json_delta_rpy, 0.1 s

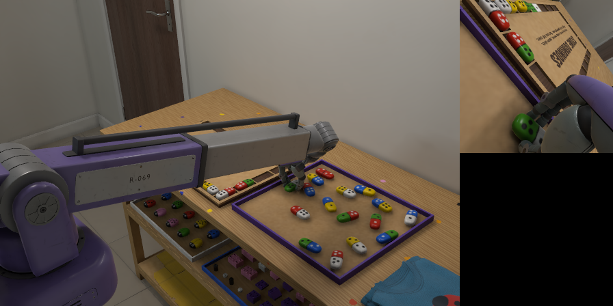R 822 91 22, 12 1 -99, -7 100 0, 26, tips 15 26 122, 24 67 123, 6 67 123, -8 31 78, -18 32 70. Base. Camera -158 -793 883, 56 67 -49, 74 -67 -6

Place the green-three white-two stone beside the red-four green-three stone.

{"arm": {"grip": 0.10, "little": {"little_x": 1.1, "little_y": -0.2, "little_z": -0.2}}}
